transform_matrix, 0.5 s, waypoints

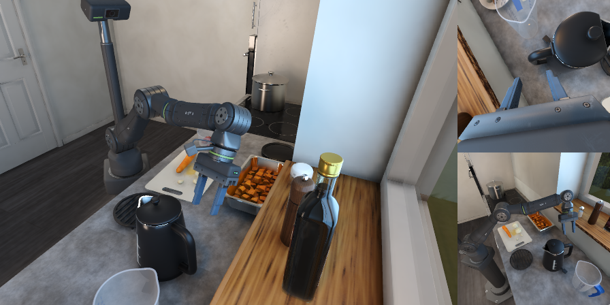R 745 186 242, 26 -39 -88, -88 -47 -5, 52. Camera 1268 35 715, -80 32 -51, 35 94 3
matrix: 0.398 -0.879 0.263 0.745 -0.788 -0.474 -0.393 0.186 0.470 -0.051 -0.881 0.242; gripper: 0.052

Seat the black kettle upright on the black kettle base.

matrix: 0.398 -0.879 0.263 0.768 -0.788 -0.475 -0.393 0.156 0.470 -0.051 -0.881 0.171
